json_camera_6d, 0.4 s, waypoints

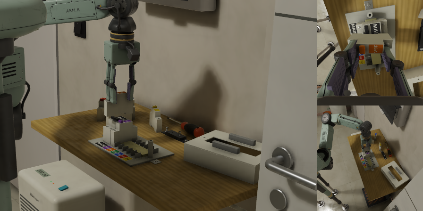R -103 -30 1448, -4 95 30, 88 -11 47, 43. Base. Camera 543, 3 -96 -29
{"arm": {"position": [-0.103, -0.030, 1.448], "rotation": [-0.481, -0.280, 0.831, 0.876, -0.107, 0.471], "gripper": 0.043}, "base": [0.000, 0.000, 0.000]}

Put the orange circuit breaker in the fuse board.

{"arm": {"position": [-0.071, 0.024, 1.434], "rotation": [-0.605, -0.252, 0.755, 0.795, -0.148, 0.588], "gripper": 0.032}, "base": [0.000, 0.000, 0.000]}
